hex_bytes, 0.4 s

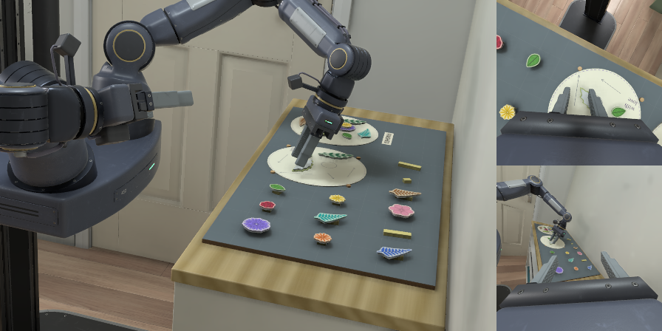R -91 357 1024, 72 11 69, 65 -47 -60, 83. L 159 605 1479, -35 94 -4, -12 0 99, 35. Base. Camera 653, 3 39 92, 100 -8 0

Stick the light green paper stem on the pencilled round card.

69D690B6C8696CD511B357B387D7D78E87A8540AE6800800800
